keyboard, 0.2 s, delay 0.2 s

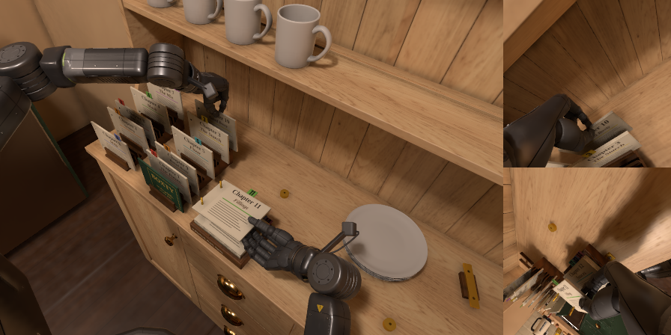R 24 614 366, -76 -7 65, 4 99 15, 1, tips 14 37 124, 20 53 126, 5 52 124, -13 49 122, -27 50 109. L -71 537 655, 7 99 7, -63 10 -77, 0, tips 15 -40 123, 16 -55 125, 6 -45 62, -10 -43 56, -22 -42 51. Base. Camera 726, 2 76 65, 100 -3 0

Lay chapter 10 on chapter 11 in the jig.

R> a1 f9 k1 l2 x1 thumb 1 -6 2 index 1 5 2 middle 0 1 0 L> a10 r18 s11 i6 l5 thumb 1 0 0
